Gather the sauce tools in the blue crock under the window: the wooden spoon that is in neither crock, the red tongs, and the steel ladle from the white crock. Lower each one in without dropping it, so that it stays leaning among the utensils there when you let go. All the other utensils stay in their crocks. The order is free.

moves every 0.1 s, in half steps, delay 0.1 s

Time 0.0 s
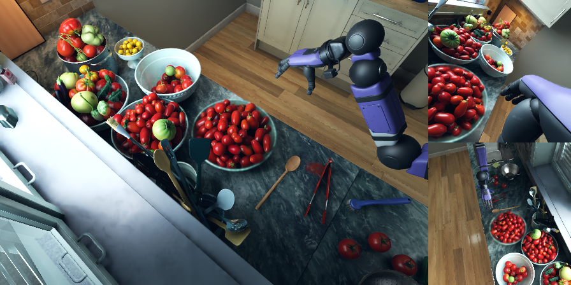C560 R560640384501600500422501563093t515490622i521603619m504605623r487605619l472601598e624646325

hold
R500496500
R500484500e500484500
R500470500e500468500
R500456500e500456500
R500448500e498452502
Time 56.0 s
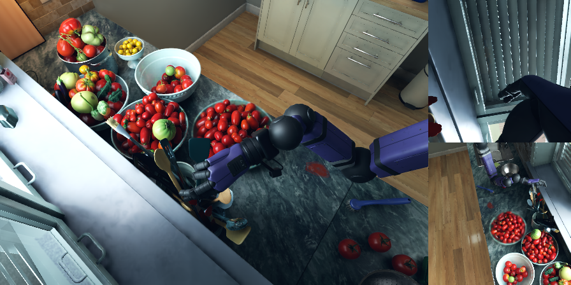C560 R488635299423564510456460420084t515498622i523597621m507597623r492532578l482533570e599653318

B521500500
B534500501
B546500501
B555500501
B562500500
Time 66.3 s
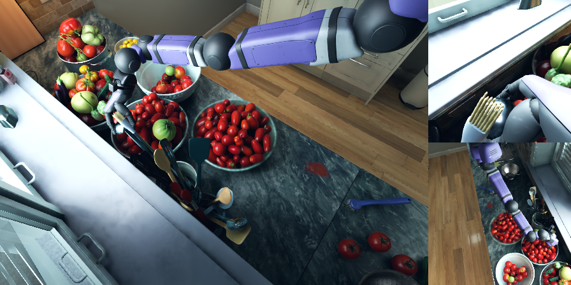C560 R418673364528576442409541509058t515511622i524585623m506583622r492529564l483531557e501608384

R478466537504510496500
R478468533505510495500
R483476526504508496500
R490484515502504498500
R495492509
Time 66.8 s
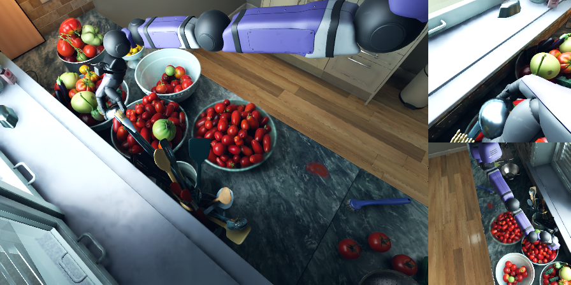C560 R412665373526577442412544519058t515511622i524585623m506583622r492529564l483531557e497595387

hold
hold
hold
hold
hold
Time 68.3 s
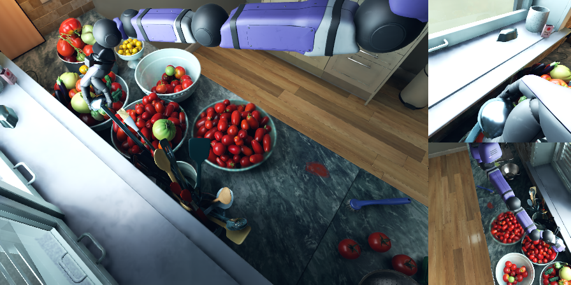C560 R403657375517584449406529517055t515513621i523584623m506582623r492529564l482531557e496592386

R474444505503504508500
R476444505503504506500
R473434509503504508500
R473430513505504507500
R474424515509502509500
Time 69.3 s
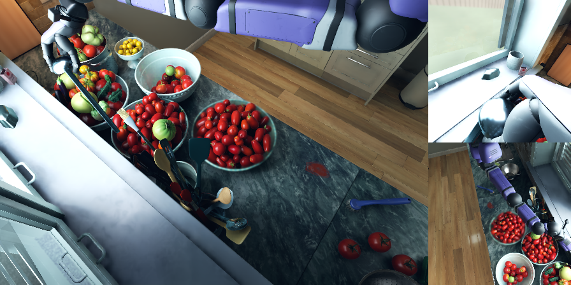C560 R389620382497590457403509524055t515513621i523584623m506582623r492529564l482531557e493580387

R529454507494502531500
R538466500494502535500
R553480490494502535500
R565484484494502535500
R576486479494500535500
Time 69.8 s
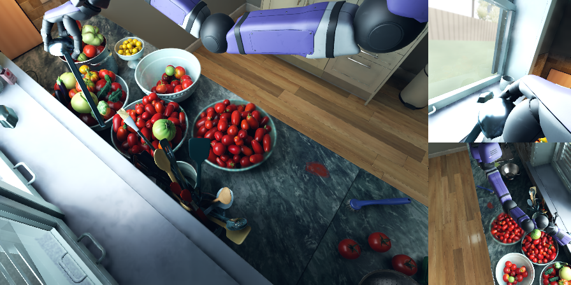C560 R396608383470584455406481527055t515513621i523584623m506581623r492529564l482531557e502604390

R584488476494500535500
R582492476496500531500
R572494479497500525500
R550496484498500518500
R533498488499500512500
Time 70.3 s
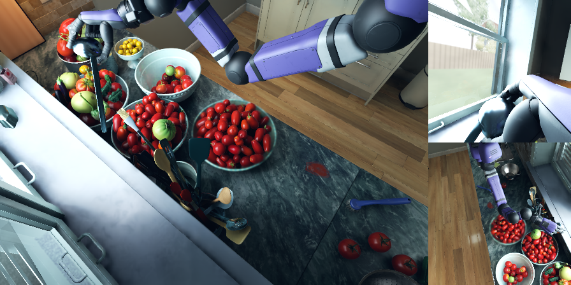C560 R415604378447571453415456529055t515513621i523584623m506581623r492529564l482531557e519629387

R515498494
R506498499
R500498500498498500500
hold
hold
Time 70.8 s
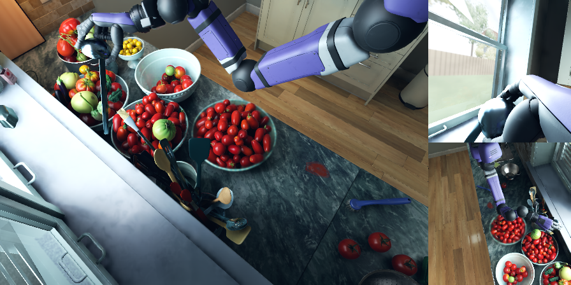C560 R420604376444567452417452529055t515513621i523584623m506581623r492529564l482531557e523634385

hold
hold
R498500502
hold
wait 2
B498500500
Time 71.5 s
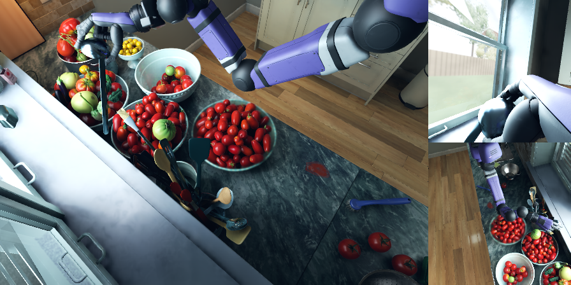C560 R419604376444567452417452529055t515513621i523584623m506581623r492529564l482531557e523634386

B491500500
B480500500
B469500500
B459500500
B451500500
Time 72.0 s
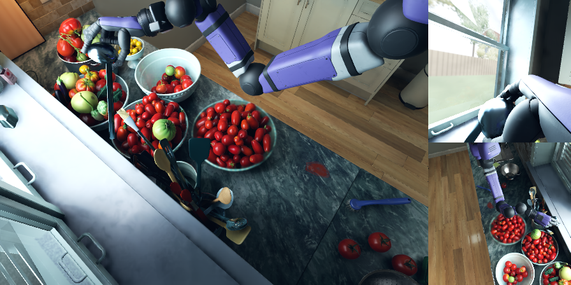C560 R425604372444567452417452529055t515513621i523584623m506581623r492529564l482531557e529634381

B444501500
B438501500
B434500500
B431500499
B430500499
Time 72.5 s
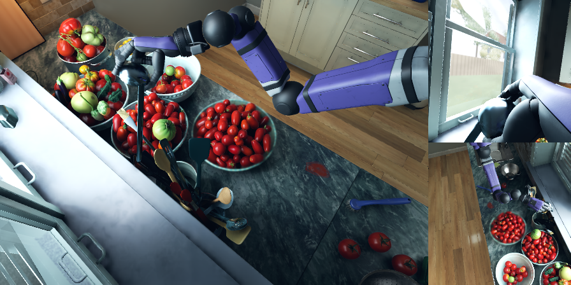C560 R451604351444567452417452529055t515513621i523584623m506581623r492529564l482531557e552634362

B430500500
B433500500
B437500500
B443500500
B450501500
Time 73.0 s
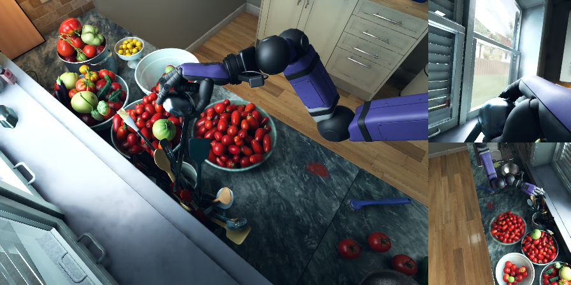C560 R479604329444567452417452529055t515513621i523584623m506581623r492529564l482531557e580634340

B458501500
R498500500 B467500500
B477499500
B488500500
hold
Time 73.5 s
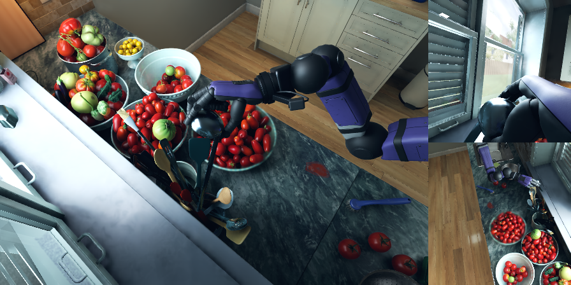C560 R493604317444567452417452529055t515513621i523584623m506581623r492529564l482531557e596634327

hold
hold
hold
hold
R505502507502500502500
R514504514507500505500
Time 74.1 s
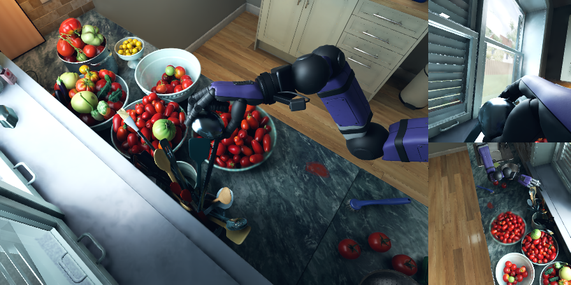C560 R493604317444567452417452529055t515513621i523584623m506581623r492529564l482531557e597634326

R525510527511500509500
R535514538516500514500
R548522549520500518500
R558532552522500518500
R562540547522500518500
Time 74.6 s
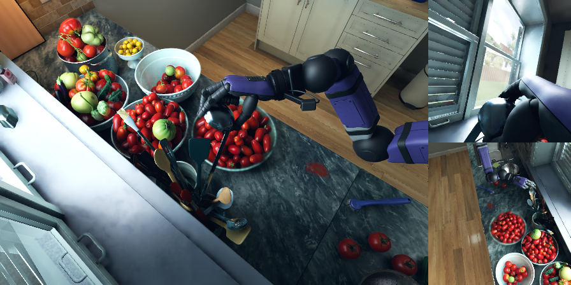C560 R500607325437566459423441523055t515513621i523584623m506581623r492529564l482531557e606640327

R561546537520498516500
R555548522515498510500
R546544511511498507500
R530534500507498505500
R518524498
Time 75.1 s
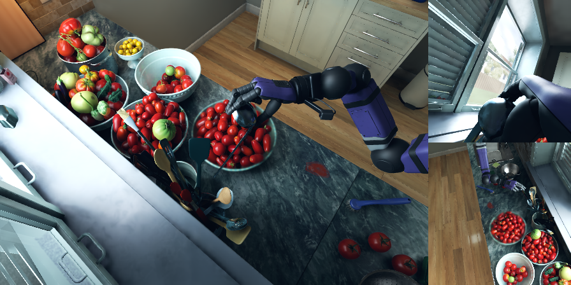C560 R514617334430564469430430513055t515513621i523584623m506581623r492529564l482531557e622650323

R508510499
hold
Rt500518498l501500500
R500500498
R500502498
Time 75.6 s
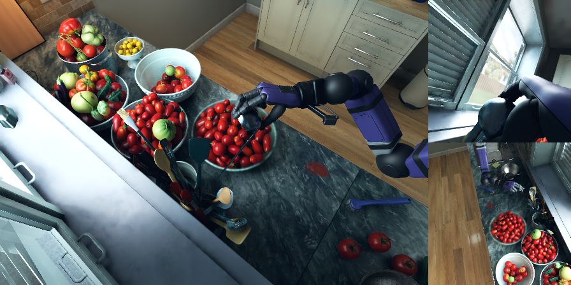C560 R517621334429564470431428511055t515513622i523584623m506581623r492529564l482531557e625651321

R499508494
R497518488
R491534477498504500500
R488546469496504502500
R484554468494504503500
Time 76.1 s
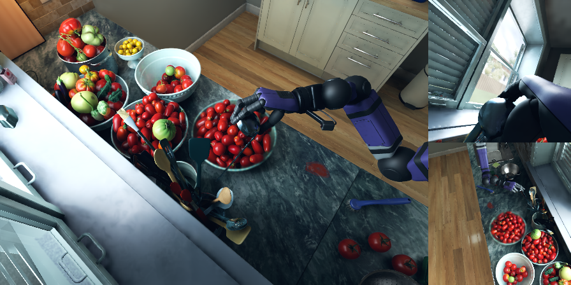C560 R517625331429564470431428512056t514512622i523584623m506581623r492529564l483531556e627653317

R481554476
R476556483
R474554487
R473552489
R475552489
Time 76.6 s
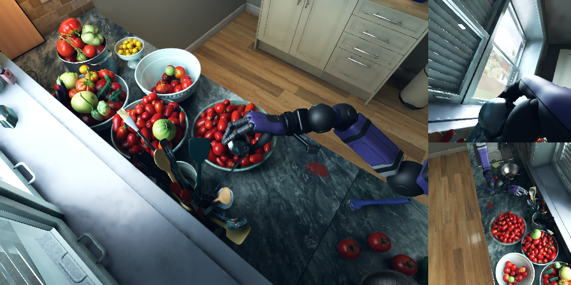C560 R511640325428562470432428514056t514512622i523584623m506581623r492529564l483531556e631656309

R475552489
R477552489
R475550489t502518498
R477548491
R477544491
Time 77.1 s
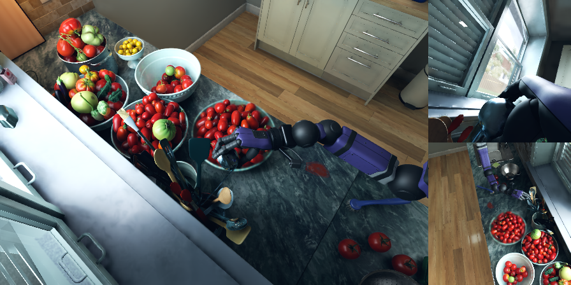C560 R505654322428562470432428514056t514512622i523584623m506581623r492529564l483531556e631656307

R479540492
R481536490
R483534494
R485534494
R483532494
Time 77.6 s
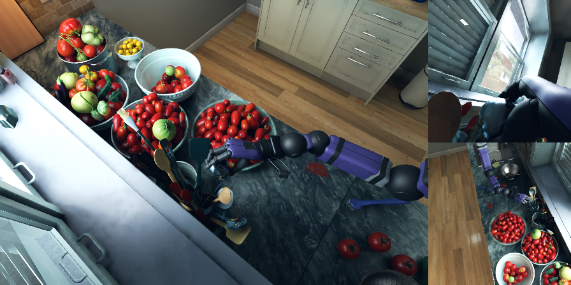C560 R499664320428562470432428514056t515512622i523584623m506581623r492529564l483531556e629656306

R485532492500498500500
R485532494
R490532497500500502500
R494528499498500504500
R500524504495498507500
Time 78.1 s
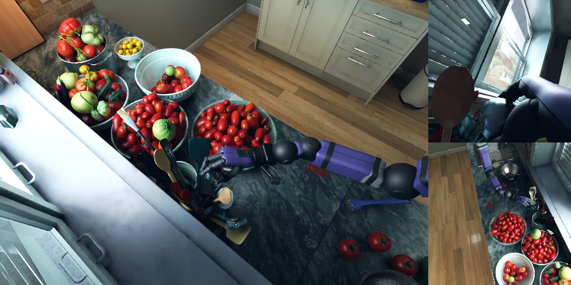C560 R496673318427561469433427514056t515512622i523584623m506581623r492529564l483531556e625655307

R505520507493496507500
R509518509493498507500
R511516507493498507500
R509514505495498505500
R504508504496498502500
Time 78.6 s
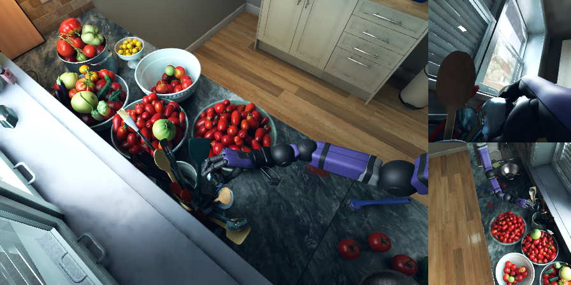C560 R497678319424555465437424517056t515512622i523584623m506581623r492529564l483531556e624654309

hold
hold
R500500500500500500500
hold
hold
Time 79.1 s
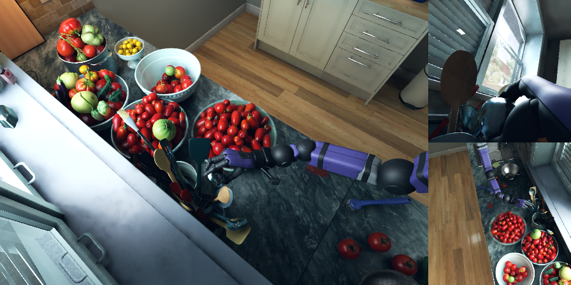C560 R497679320424553463438423518056t516512622i523584623m506581623r492529564l483531556e623654310

Rt499514499i499491500m500491499r500500499
Rt500505500i500497500m500497500
Rt500499500i500501500m500501500r499500500l499500500
Rt500498500i500502500m500502500r499500500l499500500
Rt500497500m500503500r500501500l501500500
Rt500496500i500502500m500503500r501500500l501500500
Rt500488500i500511498m500513500r500501506l501500505
Rt499486499i500510498r500501507l501499507
Rt499490500l500500507
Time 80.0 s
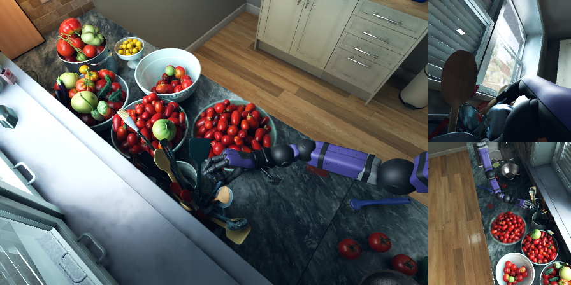C560 R497679320423553463438423518069t516505622i524590623m506588623r492529566l482531557e623654310

Rt499497500l500500506
Rt500501500r500501503l500502508
Rt500502500r499501503
Rr499501503l500502504
Rt500501500r499500502l500501502
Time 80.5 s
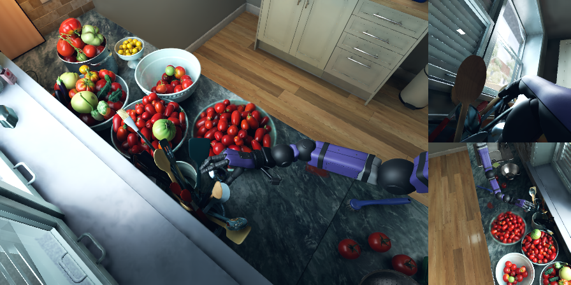C560 R497679320424553463438423518086t515496622i523597621m506597623r492531574l482531567e624654310

Rt500501500r500500502l500501502
hold
R502498502r500500501
R506494503
R511488507
R515480508
R522472512
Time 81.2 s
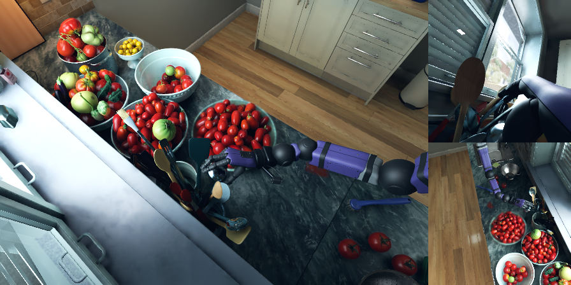C560 R499678320424553463438423518085t515497622i523597621m506597623r491532578l481532570e625654310

R530466515
R537456522
R539448524
R540444528
R540444528
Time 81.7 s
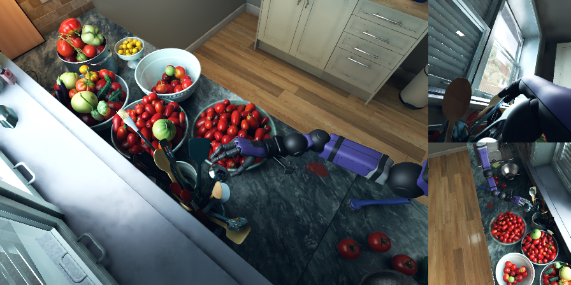C560 R506667325424553463438423518085t515498622i523597621m506597623r491532578l481532570e631656308

R535450524
R528458519
R520470514
R513480511
R507490505
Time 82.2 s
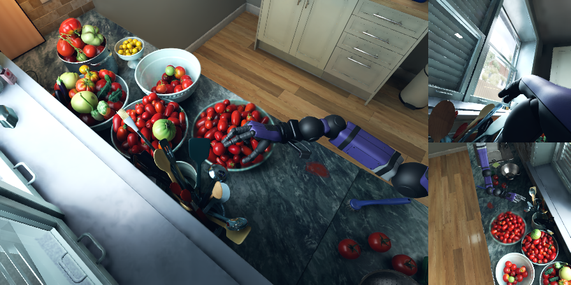C560 R514656331423553463438423518085t515498622i523597621m506597623r491532578l481532570e635657309

hold
hold
hold
hold
hold
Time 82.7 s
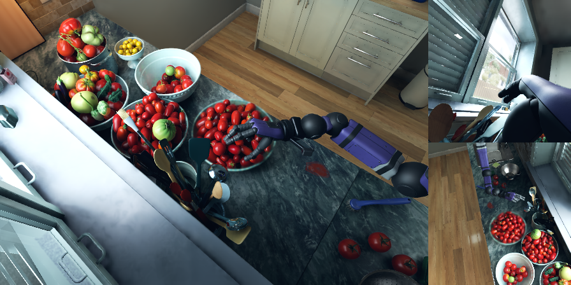C560 R516654332423553463438423518085t515498622i523597621m506597623r491532578l481532571e635657309

hold
hold
hold
hold
hold
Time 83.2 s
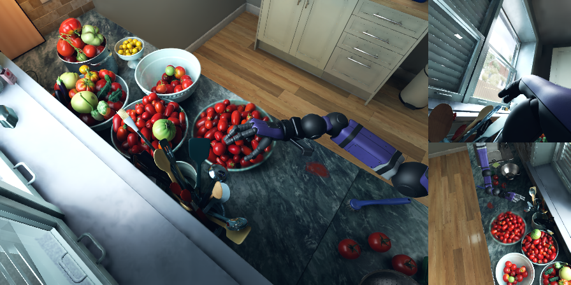C560 R516654331423553463438423518085t515498622i523597621m506597623r491532578l481532570e635657309

done
